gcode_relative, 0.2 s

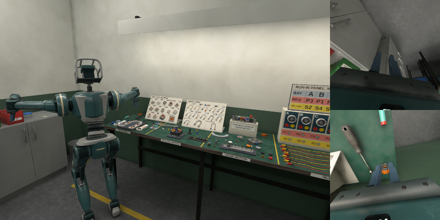R 479 -623 128, 2 0 -100, 87 50 2, 21. L 495 578 129, 10 24 -96, -96 29 -3, 22. Base. Camera -1540 333 611, 79 -56 -23, -57 -82 2

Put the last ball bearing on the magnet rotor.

T1 G91 G1 X-2.7 Y18.4 Z1.0 A-0.1 B0.1 C-1.2 S9.8
